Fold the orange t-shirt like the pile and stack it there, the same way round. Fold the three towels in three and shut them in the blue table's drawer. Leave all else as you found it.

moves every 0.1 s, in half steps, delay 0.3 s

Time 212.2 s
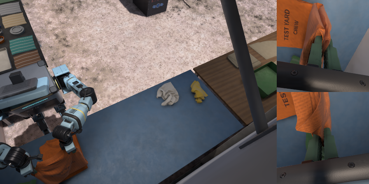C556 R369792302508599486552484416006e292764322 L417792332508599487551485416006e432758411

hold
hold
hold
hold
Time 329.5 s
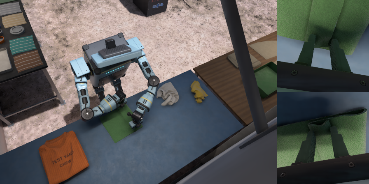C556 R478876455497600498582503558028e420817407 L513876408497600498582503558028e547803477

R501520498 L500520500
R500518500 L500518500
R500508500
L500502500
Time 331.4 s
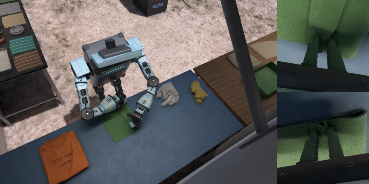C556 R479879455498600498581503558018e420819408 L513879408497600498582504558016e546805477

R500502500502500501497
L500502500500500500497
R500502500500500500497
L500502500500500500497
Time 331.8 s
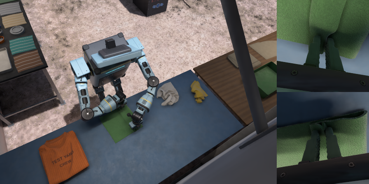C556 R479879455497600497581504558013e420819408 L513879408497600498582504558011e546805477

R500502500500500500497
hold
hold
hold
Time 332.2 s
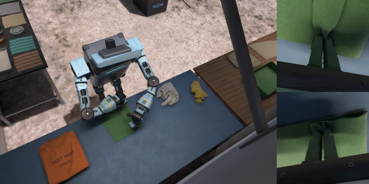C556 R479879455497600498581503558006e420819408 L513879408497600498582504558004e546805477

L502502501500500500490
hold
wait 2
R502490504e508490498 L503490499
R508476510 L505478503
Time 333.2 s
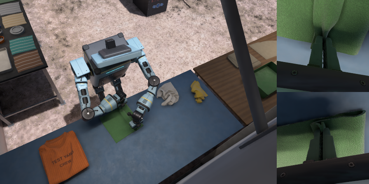C556 R480876456497600498581503558003e422817407 L513876409497600498582504558004e547804478

R535454523 L535456523
R538460525 L539460528
R543470529 L542470530
R546480532 L547478531
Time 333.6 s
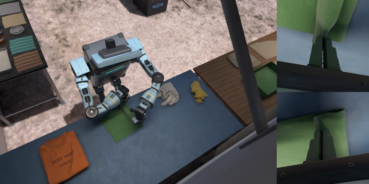C556 R486864462497600498581504558003e432812409 L520864413497600498582504557004e557795482

R549486535e555488526 L550486533
R547488534 L547488534
R539494528 L539494528
R528498519 L528498519
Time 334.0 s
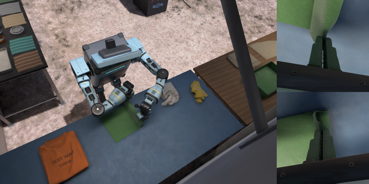C556 R495859467497600498581504558003e441811413 L529859419497600498582504558004e564793488

R515500510 L515500510
hold
hold
hold
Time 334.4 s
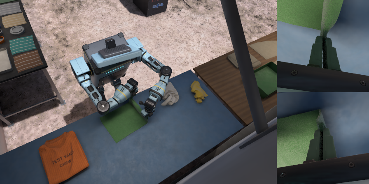C556 R502857473497600498581504558003e450809418 L536857425497600498582504558004e571792495

R492500495501500498500 L492502495501500498500
R483502489503500495500 L483502489502500497500
R475504484506500494500 L474504481504500493500e470492469
R468508479507500493500 L469506477505500492500
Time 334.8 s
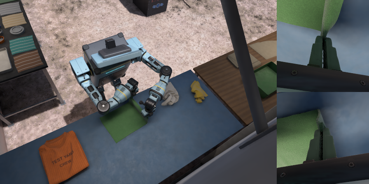C556 R502857473497600498581503558003e450809419 L536857425497600498582503558004e571792495

R466510475507500490500 L465510477507500490500
R468512476507500490500 L468512476507500490500
R468514479507500490500 L469514477507500490500
R468518479507500490500 L470518480507500490500
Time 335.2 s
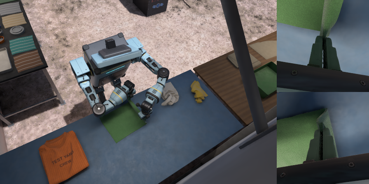C556 R497859469503600502582497558003e443811414 L531859421502600502582497557004e566791489

R468522479507500490500 L470522480505500489500
R472524481507500490500 L470524480505500489500
R473526482507500490500e438510488 L473526480507500490500
R474530481507500493500 L476528482507500490500
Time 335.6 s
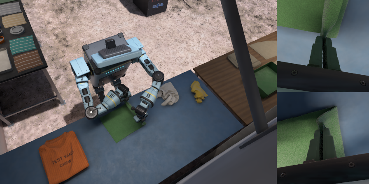C556 R490862464510599507581488557003e429814409 L524862416509599507581488557004e555793481

R476532482506500494500 L477532485505500492500
R478534486504500493500 L478534486504500493500
R480536487504500493500 L481536485503500495500
R482536488503500495500 L483536486502500494500
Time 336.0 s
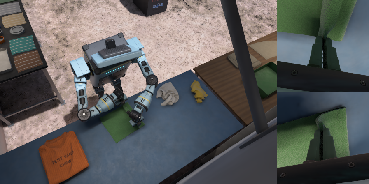C556 R484868460516598512580480556003e416817406 L518868412516598512580480557004e543796474

R487532491 L487530491502500494500
R490524493501500498500 L492522495
L497512498
R498504499 L500506500
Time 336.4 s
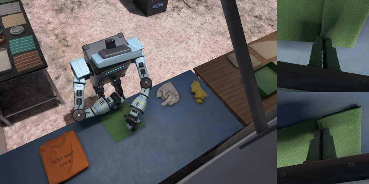C556 R480876457520597514579475556003e405821406 L514876409520597514579475556004e532802471

hold
hold
R485504490493500510500 L486502488493500510500
R472506481487500520500 L473504480487500520500e514498504
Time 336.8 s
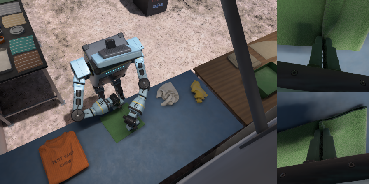C556 R479878456521597515579474556003e402822407 L513878409521597514579475556004e528804470

R480504487489500517500 L478504486490500515500e512496503
Le506498502
R498502499 L498500499499500502500
L501498498
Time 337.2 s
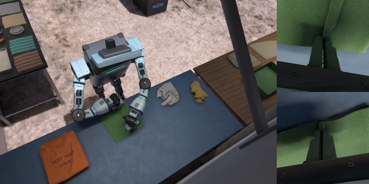C556 R476878454513599509581485557003e404821406 L510878406513599509581485557004e530804471

hold
R500502500500500500525 L500502500499500502524
R493502496497500505500 L492500495497500505500
R485502490492500512500 L483500489492500512500
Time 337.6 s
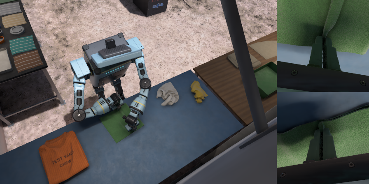C556 R475878454511599508581486557003e405821406 L509878406512599508581486557004e530804471

R478500486490500515500 L478502486490502515500
R477502485490500515500 L478502483490500515500
R475500484490500515500 L476500482490500515500
R474498481491500513500e505484496 L475498484491500513500
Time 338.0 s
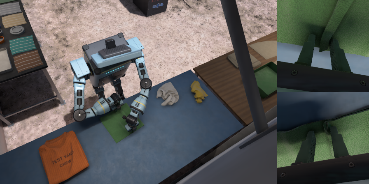C556 R472879452504600503582494558028e407820406 L506879404504600503582494557028e532804471

R476496482492500512500e502484494 L475496484492500512500
R475496484492500512500e501488496 L475494484492500512500
R476490486492500512500 L477490485493500510500
R480480487495500508500 L481480485493500507500
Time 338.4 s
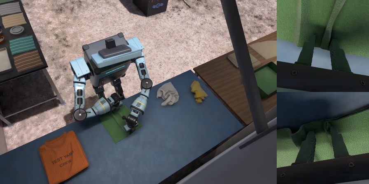C556 R468878448496600497582505558028e407818405 L502878401496600497582505558028e532805472

R485470490496500507500 L485470490494500506500
R490462493497500505500 L490462493497500505500
R495472497 L495470497498500503500
R498488499
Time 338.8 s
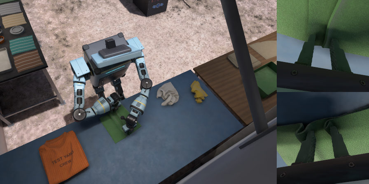C556 R463875445489599492581513557028e407815404 L497875397489599492581513557028e532805472

hold
hold
hold
hold
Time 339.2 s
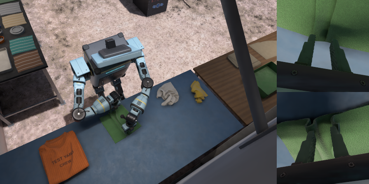C556 R462870445487599491581515557028e407812403 L496870397487599491581516557028e534803472

hold
hold
R503486499503500499500 L500484507503500499500
R504466501507500497500 L500466514507500497500
R504446501512500496500 L505448522512500496500e507462497
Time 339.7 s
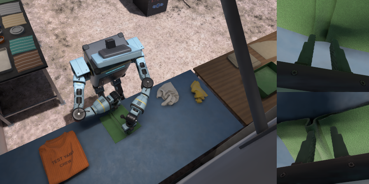C556 R462870445487599491581515557028e407812403 L496870397487599491581516557028e534803472

R507434500515502495500 L504438531516502494500
R510428499516502494500 L505428532516502494500
R509430501518500495500 L502430533515500495500
R506444502514500497500 L504442527512500496500
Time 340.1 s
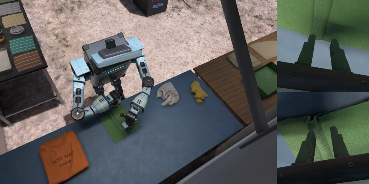C556 R463864445489599496581511558028e406809402 L496864400489599496581512558028e535799471

R504460501509502497500e493476496 L502458518509502497500
R503478499 L501480510507500497500
hold
L500500500
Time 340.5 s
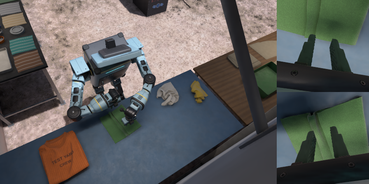C556 R465848445493599508582501558028e403801401 L497848407493600507582502557028e537789471

hold
hold
hold
B500499500
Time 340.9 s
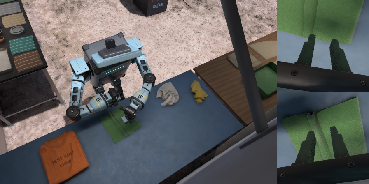C556 R465846445493599510582500557028e402801400 L497847407494599509582500558028e536789471

B501495500
B501490500
B502484500
B502478499
B503474499
B503470499
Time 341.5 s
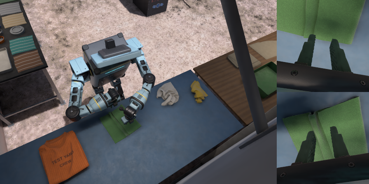C556 R464846444493599510582500557028e401801399 L496847406494599509582500558028e535789470

L498500499 B503468500
B504466500
B504464499
B504464499
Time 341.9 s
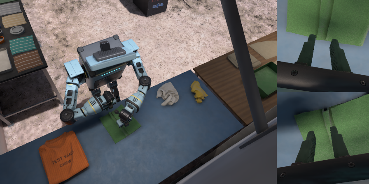C556 R455847437493599510582500557028e392801392 L487847399494599509582500557028e526789463

B504465499
B504466500
B503468500
B503472499
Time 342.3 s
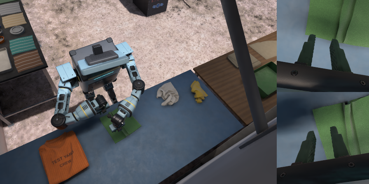C556 R442847427493599510582500557028e380801383 L474847389494599509582500557028e514789453

B503475499
B502480500
B501485500
B501491500
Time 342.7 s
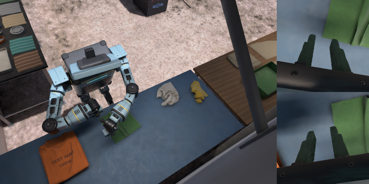C556 R431847418493599510582500557028e368801374 L463847381494599509582500557028e502789444

hold
hold
hold
hold
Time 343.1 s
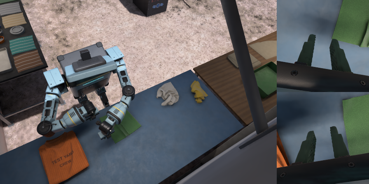C556 R425847414494599510582500557028e363801370 L457847376494599509582500557028e497789440

hold
hold
hold
hold
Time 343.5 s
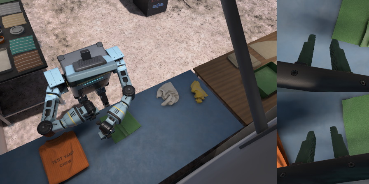C556 R426847414493599510582500557028e363801370 L458847376494599509582500557028e497789440

R509516508499500497500 L509516501499500497500
R517534518498500496500 L519534503498500496500
R527552528496500492500 L533552508497500493500
R535566535495500489500 L542564509497500491500
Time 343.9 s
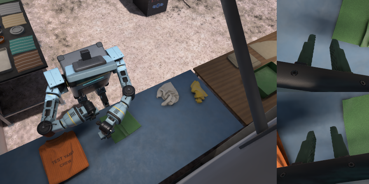C556 R426847414494599509582500557028e363801370 L458847376494599509582500557028e497789440

R537574539495500489500 L544572510495500489500
R537570539495500489500 L542570509495500489500
R530556531495498489500 L536556507497500491500e515518510
R522540522 L526540505e510510507
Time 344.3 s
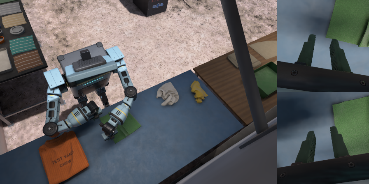C556 R432859421499600507582496557028e368808372 L465859378500600506582496557028e501794442

R509522511498500496500 L512520503499500497500
hold
hold
hold
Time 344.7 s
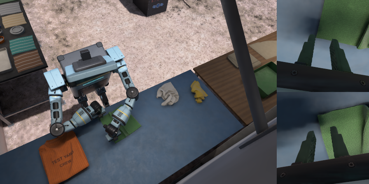C556 R438870427505600504581493558028e375817375 L472870380505600504582493557028e504799444

R502516501 L500516500
R503532502 L499532502
R502540501 L499540504
R502534501 L501534503
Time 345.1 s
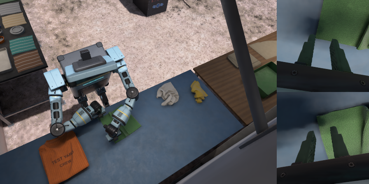C556 R438871427506600504582493557028e375817376 L472871380506600504582493557028e505799444

R501522503 L501522503
Re503496499
hold
hold
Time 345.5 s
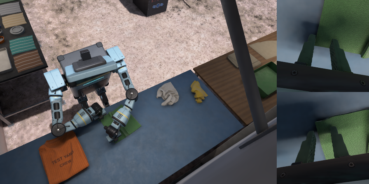C556 R438878428506600504582493557028e374821377 L472878380506600505582493557028e504803444

R500512500 L500512500
R500520500 L500520500
R498516499 L500516500
hold
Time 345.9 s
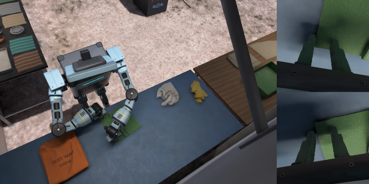C556 R438879428506600504582493558028e375821377 L472879380506600504582493557028e503804444

L500502500
hold
R500504500500500500497 L500502500500500500497
L502502501500500500508
R503504499502500501497 L503502502501500498497
